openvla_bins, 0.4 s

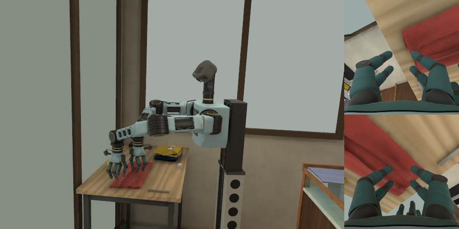R -198 309 1530, -4 98 18, 57 17 -80, 36, tips 19 -26 131, 19 26 131, -19 27 131, -19 -26 131. L -295 329 1431, -3 98 17, 48 -14 86, 37, tips 18 26 131, 19 -26 131, -19 -26 131, -19 26 131. Base. Camera 1450, 4 -99 -16

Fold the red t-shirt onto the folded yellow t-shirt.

129 137 107 129 184 139 83 128 128 128 128 128 128 128 128 128 128 128 128 119 129 141 132 96 122 83 128 128 128 128 128 128 128 128 128 128 128 128 128 128 128
